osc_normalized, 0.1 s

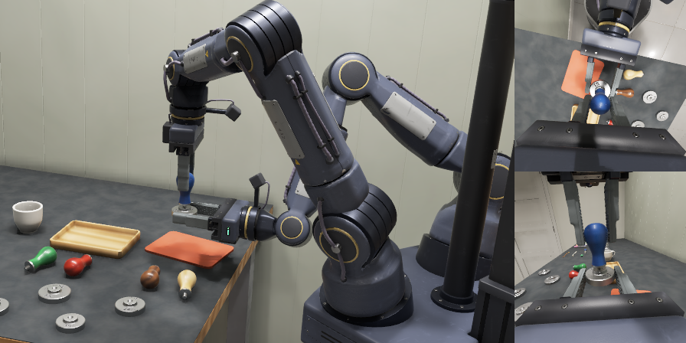R 448 253 113, 83 56 0, 56 -83 0, 50. L 447 252 181, 0 0 -100, -66 75 0, 35. Camera -639 1106 684, 68 -66 -33, -68 -73 7

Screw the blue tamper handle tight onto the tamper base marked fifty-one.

[0.000, 0.000, 0.000, 0.000, 0.000, 0.000, 0.24, -0.001, -0.002, 0.002, 0.003, -0.004, -0.339, 0.46]
